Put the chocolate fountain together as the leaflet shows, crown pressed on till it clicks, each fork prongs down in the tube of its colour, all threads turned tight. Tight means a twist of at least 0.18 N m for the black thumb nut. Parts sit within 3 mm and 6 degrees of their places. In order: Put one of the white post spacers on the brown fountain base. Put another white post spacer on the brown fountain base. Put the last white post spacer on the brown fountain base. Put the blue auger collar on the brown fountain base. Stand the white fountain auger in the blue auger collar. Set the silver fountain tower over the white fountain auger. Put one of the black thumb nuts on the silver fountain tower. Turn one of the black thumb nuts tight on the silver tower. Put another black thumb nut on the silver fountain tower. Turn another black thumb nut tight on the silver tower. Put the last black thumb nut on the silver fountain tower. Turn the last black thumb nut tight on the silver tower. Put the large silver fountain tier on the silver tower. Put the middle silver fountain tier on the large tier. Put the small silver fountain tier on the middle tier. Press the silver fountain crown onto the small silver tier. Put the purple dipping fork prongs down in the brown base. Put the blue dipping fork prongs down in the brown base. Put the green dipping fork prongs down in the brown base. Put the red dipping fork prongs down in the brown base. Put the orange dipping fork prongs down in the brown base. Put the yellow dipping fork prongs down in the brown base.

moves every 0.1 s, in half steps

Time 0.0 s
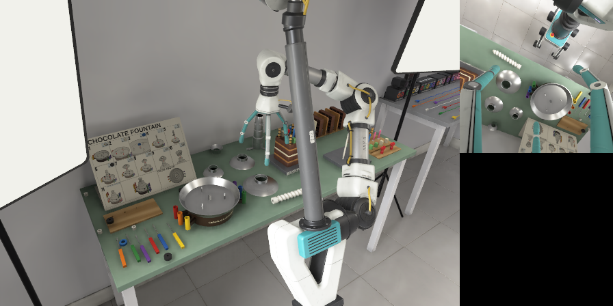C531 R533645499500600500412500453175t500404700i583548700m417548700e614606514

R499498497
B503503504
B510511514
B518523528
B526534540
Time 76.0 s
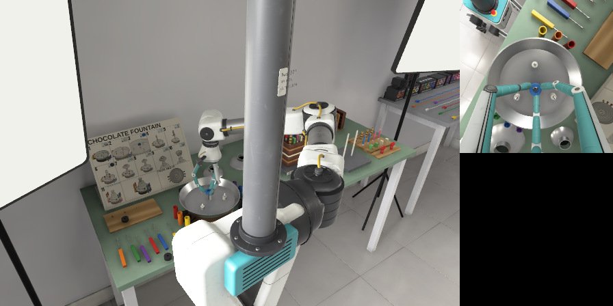C531 R482697504494600495443501582022t500481698i514508698m485509698e570606474

hold
hold
hold
Ri493494498m509493497
hold
hold
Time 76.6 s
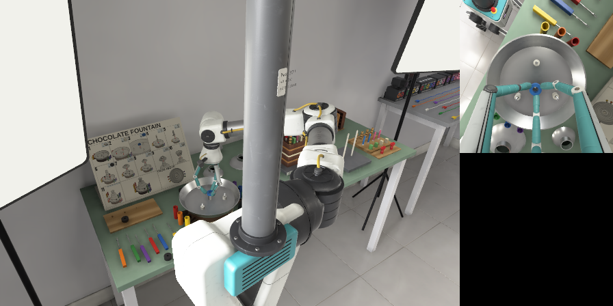C531 R483699505495600495443501582022t500481698i515508698m486508698e570607474

hold
hold
R496502498501500503500i491495497m508493497
R495508497504500505500
R495514497
R497516496
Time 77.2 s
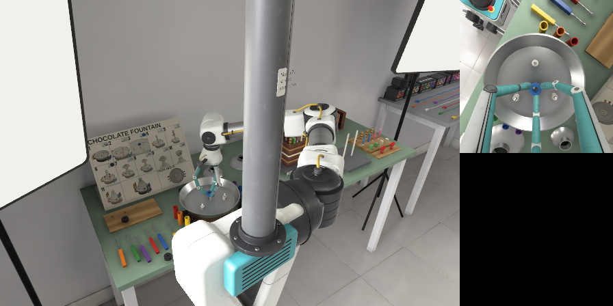C531 R482700505493600497443499582022t500481698i514508698m485508698e571608474

R499512497
hold
hold
hold
hold
R499504497
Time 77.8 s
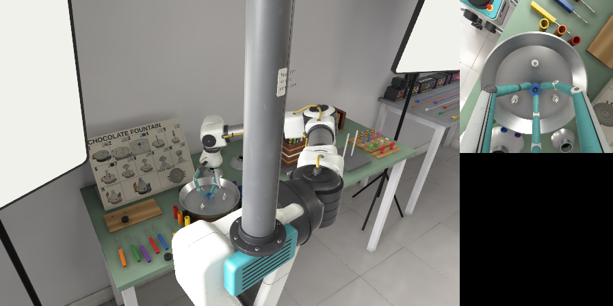C531 R482702505493600497443498582022t500481698i514508698m485508698e571608474

R499512497
R499518497
R499518497t500505499i494496498m506495497
R499514497t500502499i498499499m502498499
R500508496t500499500i501500500m499500500
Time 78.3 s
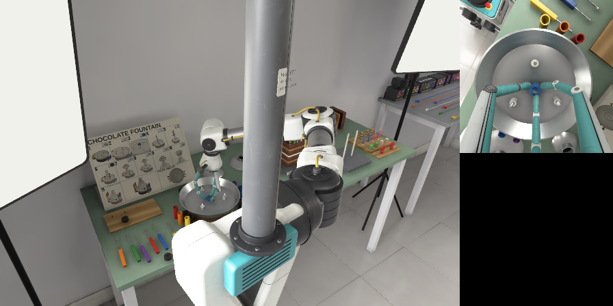C531 R482706505493600497443498582024t500480698i515508698m485508698e570610474

Rt500499500i501501500m499501500
Rt500498500i502501500m499501500
Rt500498500i502501500m498501500
Rt500498500i502501500m498501500
Rt500499500i503502500m497502500
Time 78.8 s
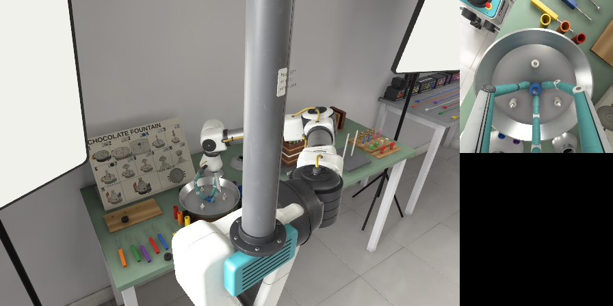C531 R482706505493600497443498582030t500477699i518510699m482510698e570610474

Rt500499501i503502501m497502501
R501490498t500494501i507504501m494504501
R501480498t500489501i510506501m490506501
R505460498500494500500
R517442502503484499500
